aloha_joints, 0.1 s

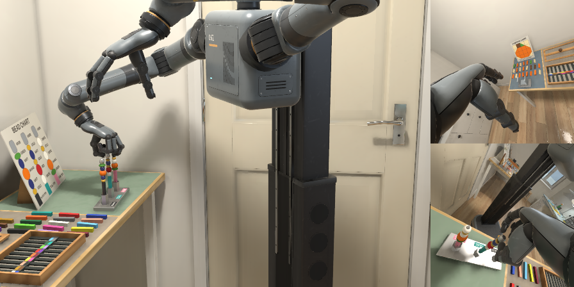R joints 10 72 -24 93 104 -103 -127, 362 -437 153, -6 4 -100, -76 64 7, 10, tips 17 27 107, 26 65 109, 6 43 75, -13 41 66. L joints 77 118 -64 128 -87 56 -143, 464 274 470, 6 -1 -100, -100 0 -6, 96, tips 17 13 122, 29 -106 123, 6 -107 125, -18 -107 121. Torso joints 804. Base. Camera 723 1416 639, -36 -90 -23, -93 38 -2
[1.336, 2.054, -1.109, 2.229, -1.520, 0.974, -2.499, 1.00, 0.017, 0.013, 0.122, 0.029, -0.106, 0.123, 0.006, -0.107, 0.125, -0.018, -0.107, 0.121, 0.170, 1.263, -0.415, 1.623, 1.812, -1.799, -2.212, 0.11, 0.017, 0.027, 0.107, 0.026, 0.065, 0.109, 0.006, 0.043, 0.075, -0.013, 0.041, 0.066, 0.804, 0.000, 0.000, 0.000]

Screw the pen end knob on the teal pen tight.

[1.338, 2.052, -1.106, 2.232, -1.522, 0.977, -2.494, 1.00, 0.017, 0.013, 0.122, 0.029, -0.106, 0.123, 0.006, -0.107, 0.125, -0.018, -0.107, 0.121, 0.213, 1.285, -0.485, 1.635, 1.799, -1.809, -2.270, 0.11, 0.017, 0.027, 0.107, 0.026, 0.064, 0.109, 0.006, 0.043, 0.075, -0.013, 0.040, 0.066, 0.804, 0.000, 0.000, 0.000]
